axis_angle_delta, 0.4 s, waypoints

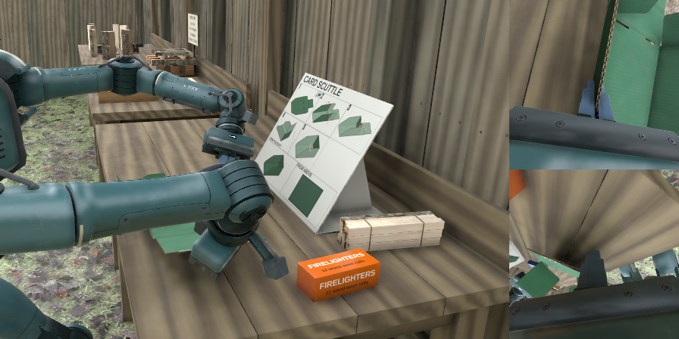R 502 -240 76, -12 58 -81, -60 -69 -41, 0. L 538 137 66, -14 -71 -69, -94 -12 31, 2. Base. Camera 465 -937 474, 12 94 -33, 99 -12 3

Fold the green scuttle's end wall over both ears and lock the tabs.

right position: -0.8 4.0 -4.1; rotation: 0.16 0.61 -0.78 6.3; gripper: 0.0
left position: 0.0 0.0 0.0; rotation: -0.67 -0.73 0.15 0.3; gripper: 0.0
base: 0.0 0.0 0.0
